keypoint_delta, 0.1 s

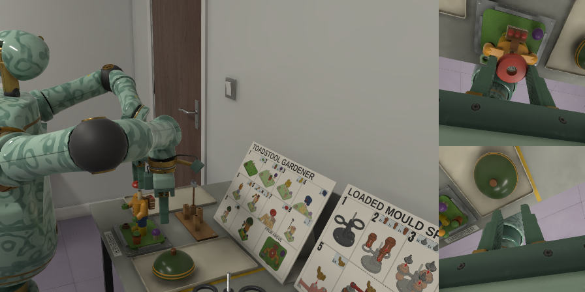R -130 457 925, 0 100 0, 19 0 -98, 27. L -238 467 1170, 1 100 0, 45 0 -89, 43. Base. Camera 654, 0 29 96, 100 -1 0

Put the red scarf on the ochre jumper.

R500500500 L500503500496500509505500492 B500500500
